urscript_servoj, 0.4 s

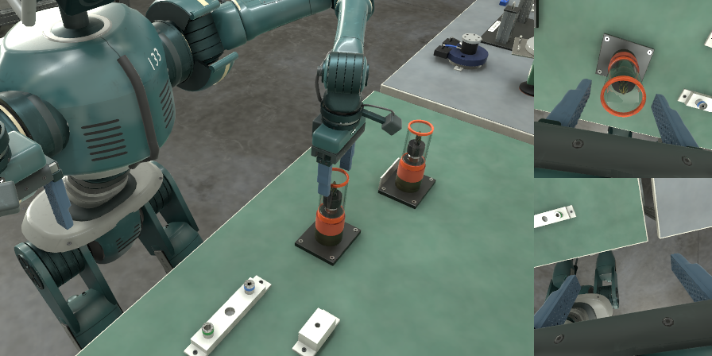R joints 146 72 -101 129 -49 111 -118, 258 -282 343, 0 0 -100, 0 -100 0, 110. L joints 113 57 -109 123 -80 84 -113, 377 222 168, 0 1 -100, 7 -100 -1, 74. Torso joints 414. Base. Camera 707 -419 767, -46 61 -65, 80 60 0
servoj([2.5440, 1.2634, -1.7685, 2.2429, -0.8592, 1.9409, -2.0532]) # right
rq_move(0) # right
servoj([1.9769, 0.9870, -1.9101, 2.1412, -1.3920, 1.4648, -1.9689]) # left
rq_move(84) # left
set_torso([0.414])
set_base([0.000, 0.000, 0.0000])

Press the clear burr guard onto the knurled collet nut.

servoj([2.5441, 1.2624, -1.7683, 2.2425, -0.8589, 1.9407, -2.0527]) # right
servoj([2.1433, 1.0092, -1.8141, 2.1610, -1.1957, 1.6195, -1.9536]) # left
set_base([0.000, 0.000, -0.0001])
